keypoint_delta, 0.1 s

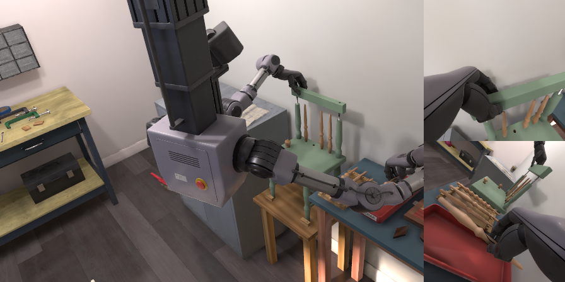R 558 1025 1148, 2 100 8, -52 -6 85, 9, tips 15 34 124, 22 59 125, 5 58 125, -11 55 121, -30 54 110. L 298 827 1630, 32 86 -38, -82 5 -58, 19, tips 15 -31 124, 22 -65 126, 5 -65 125, -12 -65 121, -32 -66 109. Base. Camera 1110, -9 53 84, 99 16 0

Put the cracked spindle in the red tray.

R513509494486499500496501485t504539479i498479491m500486493r500494497l500500500 L500499501512500508487502490t505464483i498522491m500512496r500506498l496501500 B500500500
